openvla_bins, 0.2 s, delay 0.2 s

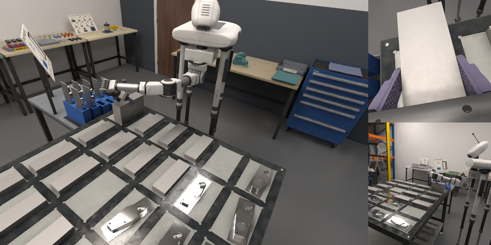R -375 -154 1371, 35 26 90, 83 36 -43, 75. Base. Camera 820, 6 -81 -58

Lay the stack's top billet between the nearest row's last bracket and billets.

128 116 118 128 128 128 150 128 128 128
